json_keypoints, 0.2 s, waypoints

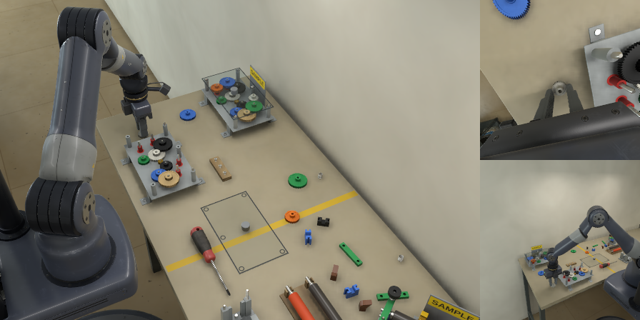R 342 437 845, -1 -1 -100, 1 -100 1, 27. Base. Camera 78 -800 1907, 31 65 -70, 90 -44 -1
{"arm": {"points": [342.5, 437.9, 965.2, 341.5, 460.0, 845.0, 342.1, 413.3, 845.4]}, "base": [0.0, 0.0, 0.000]}

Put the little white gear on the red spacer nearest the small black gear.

{"arm": {"points": [340.7, 437.9, 963.2, 341.7, 447.0, 843.1, 341.9, 427.0, 843.2]}, "base": [0.0, -0.4, 0.000]}
